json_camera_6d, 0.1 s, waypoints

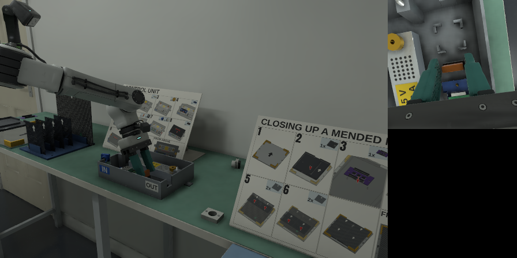R -158 136 944, 35 94 3, -55 23 -80, 37. Base. Camera 452, 1 -96 -29
{"arm": {"position": [-0.158, 0.136, 0.944], "rotation": [0.760, -0.265, -0.593, -0.547, 0.231, -0.805], "gripper": 0.037}, "base": [0.000, 0.000, 0.000]}

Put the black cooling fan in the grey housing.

{"arm": {"position": [-0.157, 0.113, 0.937], "rotation": [0.766, -0.260, -0.588, -0.541, 0.233, -0.808], "gripper": 0.037}, "base": [0.000, 0.000, 0.000]}
